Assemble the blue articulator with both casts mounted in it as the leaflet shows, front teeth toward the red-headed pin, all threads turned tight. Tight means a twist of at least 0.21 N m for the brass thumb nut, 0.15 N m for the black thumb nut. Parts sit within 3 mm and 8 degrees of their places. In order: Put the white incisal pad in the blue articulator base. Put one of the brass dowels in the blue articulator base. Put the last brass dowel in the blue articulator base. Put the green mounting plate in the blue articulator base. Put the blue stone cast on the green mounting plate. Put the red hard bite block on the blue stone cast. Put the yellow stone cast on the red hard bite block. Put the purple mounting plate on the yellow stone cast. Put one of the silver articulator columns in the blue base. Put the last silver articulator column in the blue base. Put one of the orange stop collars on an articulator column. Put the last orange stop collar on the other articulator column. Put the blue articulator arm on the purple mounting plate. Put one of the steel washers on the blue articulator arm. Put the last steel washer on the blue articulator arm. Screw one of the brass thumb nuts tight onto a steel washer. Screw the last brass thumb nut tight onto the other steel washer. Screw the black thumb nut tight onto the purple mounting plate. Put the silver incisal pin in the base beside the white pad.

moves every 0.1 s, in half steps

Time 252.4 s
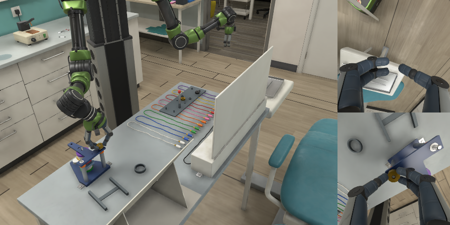C533 R430689486500600499409499458018t500480643i512514645m488516645e400643564 L595678725500600500532501595017t500518630i512483631m488484630e512650683

R498496501t500529485i500478490m500475489
hold
Rt500528486
Rm500475488
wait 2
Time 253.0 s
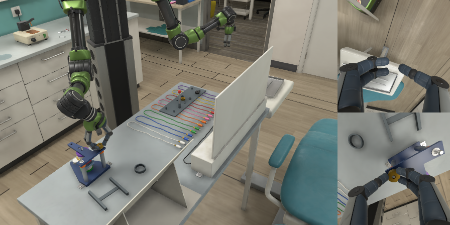C533 R430689486500600500414500449016t500481643i512513645m488515645e400642562 L595678725500600500532500595017t500518630i512483631m488484630e512651683

R497496503
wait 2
R497498503500544500500
R497498503500590500500
R497496503500622500500
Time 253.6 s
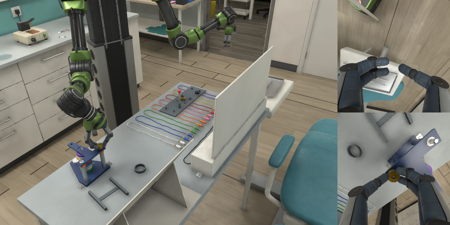C533 R430689486499600500402499480016t500481643i512513644m488515645e399644566 L595678725500600500532500595017t500518630i512483631m488484630e512651683

R497496503500628500500
R498498504499630498500
R498498504499630498500
R498496504499630498500
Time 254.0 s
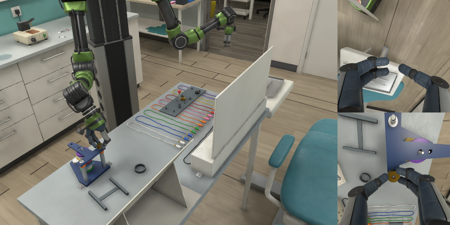C533 R430689486499600501418499558016t500481643i512513644m488515645e398649578 L595678725500600500532500595017t500518630i512483631m488484630e512651683

R500496503497622500500t500522490i500484493m500481492
R500496503496584498500t500508497i500494498m500493498
R500496503497532500500t500499500i500501500m500501500
R498498501497466500500t500498500i500502500m500502500
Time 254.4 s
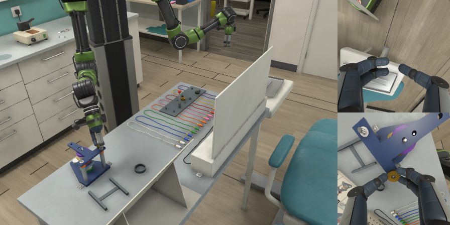C533 R430689487500600500450500586020t500479643i512514645m488517646e399651583 L595678725500600499532501595017t500518630i512483631m488484630e512651683

R498498501500414500500
R498498501500384500500
R498498501500374500500
R499498498500372497500
